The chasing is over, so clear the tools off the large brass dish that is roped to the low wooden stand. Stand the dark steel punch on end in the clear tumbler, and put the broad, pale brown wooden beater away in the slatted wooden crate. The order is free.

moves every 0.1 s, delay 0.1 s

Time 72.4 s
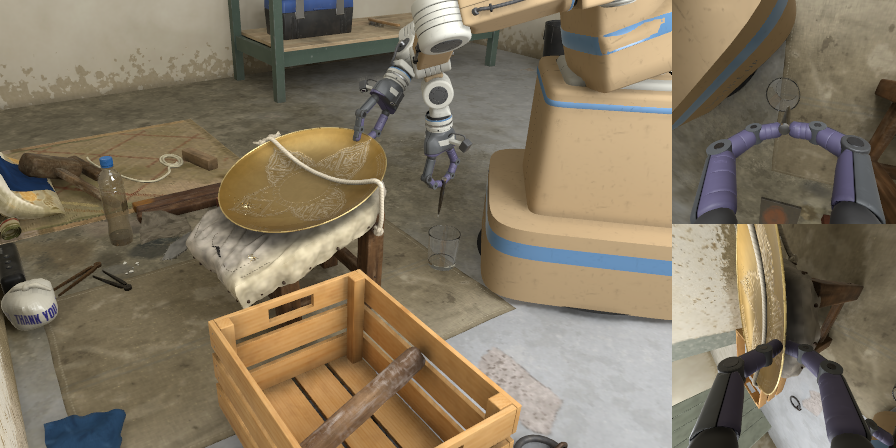C529 R513613562448568449548573548000t500490646i500505646e584557642 L562643561515599507426515434004t500512630i500492631e546542513

L510511495
L513518494t500498500i500503498
L511524495i500502499
L507529497t500497502i500502501e507519505
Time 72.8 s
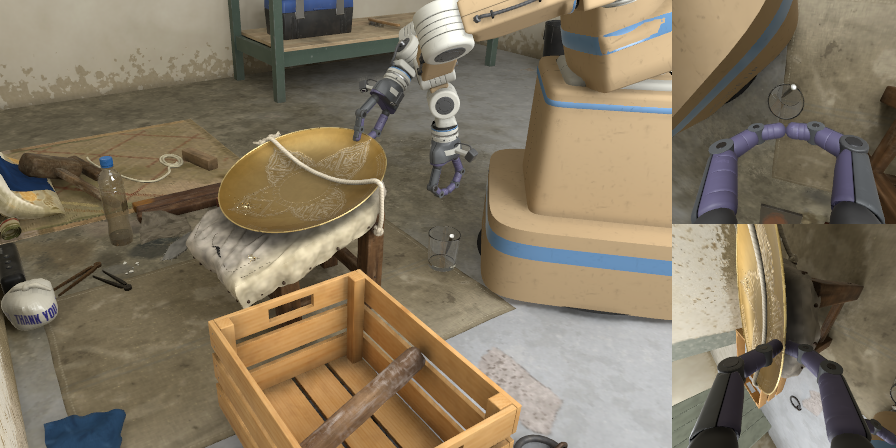C529 R513613562448568449548573548000t500490646i500505646e584557642 L566649559515599507427516434000t500510629i500494630e547545512

L503531499t500496501
L501532500t500496501
L500530500t500499499i500502498
L500525499t500498498i500505497
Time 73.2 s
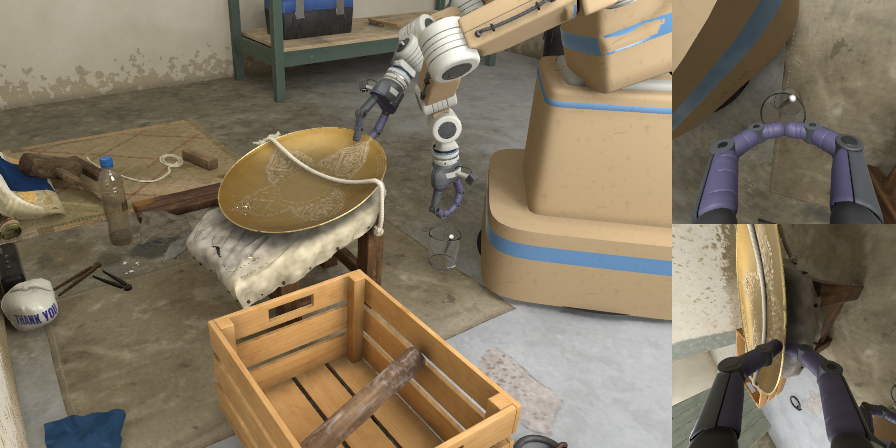C529 R513613562448568449548573548000t500490646i500505646e584557642 L567663559515599506427516434000t500507631i500494632e551554515

L501513500
hold
hold
R501498500
L500499500t500499499i500504498
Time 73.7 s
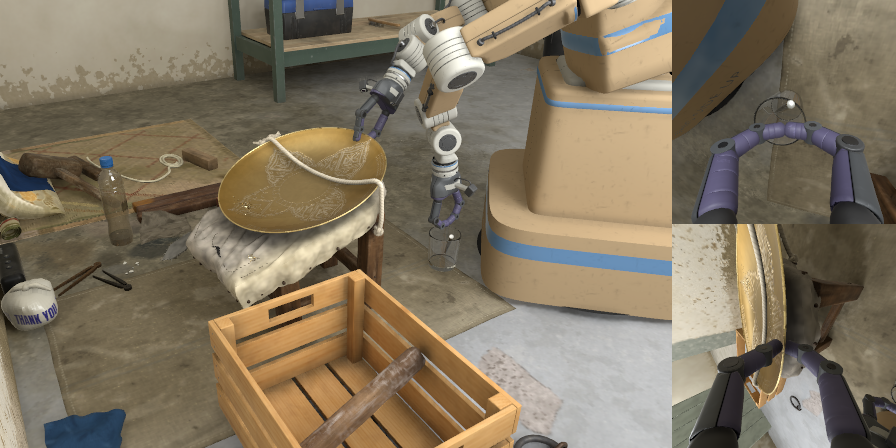C529 R513613562448568449548573548000t500490646i500505646e584557642 L567668559515599507426516434000t500508630i500495631e554559516

R501498501
hold
Li500503498
L501497500
